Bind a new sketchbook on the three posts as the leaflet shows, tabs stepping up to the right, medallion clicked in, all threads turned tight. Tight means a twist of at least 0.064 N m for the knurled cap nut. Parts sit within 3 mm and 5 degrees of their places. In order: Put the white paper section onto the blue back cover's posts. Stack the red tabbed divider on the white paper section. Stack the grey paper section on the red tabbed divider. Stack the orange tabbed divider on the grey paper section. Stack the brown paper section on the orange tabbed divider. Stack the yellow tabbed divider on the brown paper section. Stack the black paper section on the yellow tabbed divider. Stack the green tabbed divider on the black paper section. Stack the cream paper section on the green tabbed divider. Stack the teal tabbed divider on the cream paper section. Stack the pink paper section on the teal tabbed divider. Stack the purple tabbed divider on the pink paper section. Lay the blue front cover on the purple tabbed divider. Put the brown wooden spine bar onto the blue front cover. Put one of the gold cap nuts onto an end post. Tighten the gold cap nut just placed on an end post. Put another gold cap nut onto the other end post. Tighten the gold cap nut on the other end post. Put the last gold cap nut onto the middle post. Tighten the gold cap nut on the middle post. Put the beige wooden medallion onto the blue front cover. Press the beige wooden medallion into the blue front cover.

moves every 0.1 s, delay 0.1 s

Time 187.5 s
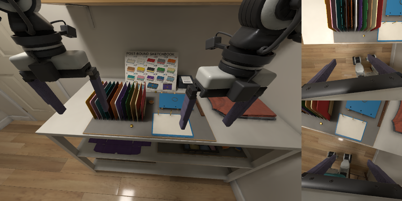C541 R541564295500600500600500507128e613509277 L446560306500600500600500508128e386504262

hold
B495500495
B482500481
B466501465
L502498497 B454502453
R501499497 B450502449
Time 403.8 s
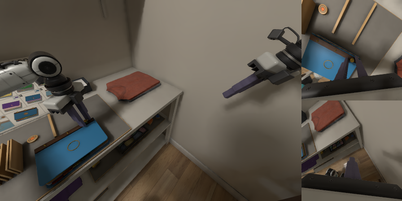C541 R578565332465589528594531517000e634531251 L425595320500600500491500600027e377540263

L500500500500458499500
L500500500500480499500
L500500500500495500500
L500500500
hold
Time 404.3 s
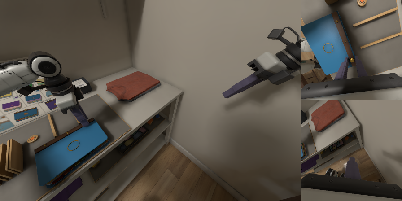C541 R578565332465589528594531517000e634531251 L425595320500600500445500583027e377540263

L500500500500500500473
hold
hold
hold
hold
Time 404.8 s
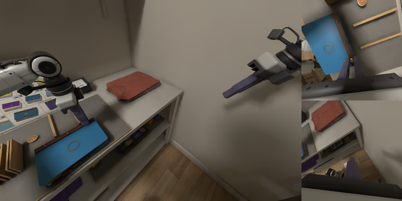C541 R578565332465589528594531517000e634531251 L425595320500600500445500583016e377540263

hold
L500500500500513500500
L500500500500535500500
L500500500500550500500
L500500500500554500500
L500500499500555500500e500499500
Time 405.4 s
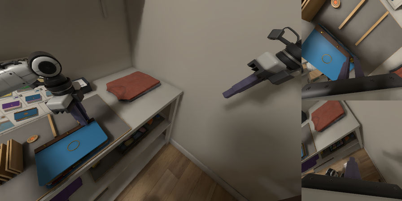C541 R578565332465589528594531517000e634531251 L425595320500600500507500600016e377541263

L500500499500555500500
L500500499500555500500
L500500499500555500500
L500500499500555500500e499497499
L500500499500555500500
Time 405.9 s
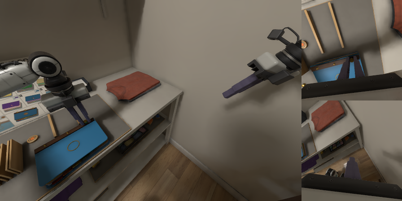C541 R578565332465589528594531517000e634531251 L425595320500600500590500544016e377540263

L500500499500555500500
L500500498500555500500
L499500498500555500500
L499500499500556501500e499498499
L499500499500555501500
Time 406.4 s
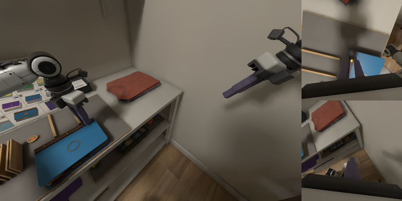C541 R578565332465589528594531517000e634531251 L425595320500600500583500444016e377540263

L499500499500555501500
L499500499500555500500
L499500499500555500500
L499500500500555501500e499497499
L499500500500555501500
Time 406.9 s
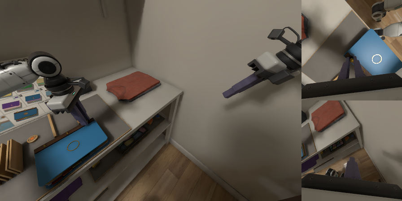C541 R577565332465589528594531517000e634531251 L425595320500600500494500400016e377540263

L499500500500555500500
L499500500501555500500
L499500500501555500500
L499500500500555500500
L499500501500555500500e499497499
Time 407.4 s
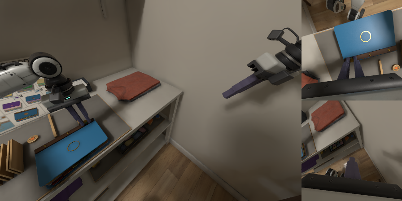C541 R577565332465589528594531517000e634531251 L425595320500600500411500455016e377541263

L499500501501555500500
L499500501501555500500
L500500501500555500500
L500500501500543500500
L500500501500521500500
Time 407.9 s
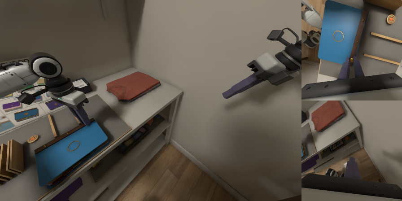C541 R578565332465589528594531517000e635531251 L425596320500600500413500549016e377541263

hold
hold
L500500500501500500511
hold
L500500500500499500500
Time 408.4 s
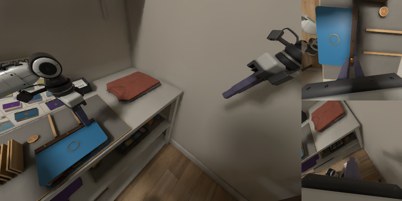C541 R578566332465589528594531517000e635531251 L425596320500600500415500553016e377541263

hold
hold
hold
L501500500500496500500
L501500500500477500500
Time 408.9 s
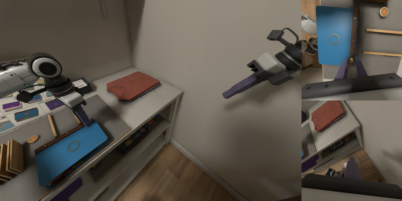C541 R578565332465589528594531517000e635531251 L425596320500600500414500550027e377541263

L500500500500457500500e499497499
L500500500500447500500
L500500500500445500500
L500500500500445500500
L500500500500445500500
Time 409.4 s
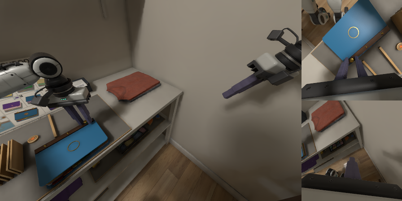C541 R577566332465589528594531517000e635531251 L425596320500600500408500460027e377541263

L500500500500445500500e499498499
L500500500500445500500
L500500500500445500500
L500500500500445500500
L500500500500444500500e499498499
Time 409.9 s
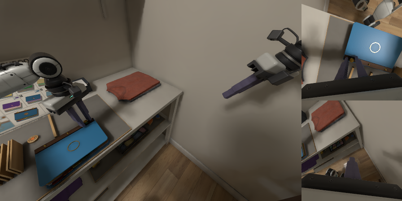C541 R578565332465589528594531517000e635531251 L425595320500600500489500401027e377541263

L500500500500445500500
L500500500500445500500
L500500500500445500500
L500500500500445499500
L500500500500445499500e499498499
